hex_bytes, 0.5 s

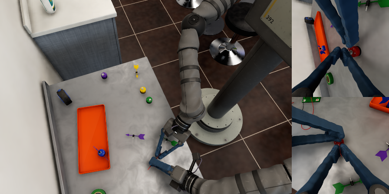R 69 843 137, -46 69 -56, -77 0 63, 0. L 42 829 105, -70 54 46, 46 84 -30, 0. Camera 884, 1 90 43, 100 -1 0

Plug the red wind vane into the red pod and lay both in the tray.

7E97FB817800800800FFF7FF84D82E800800800FF3
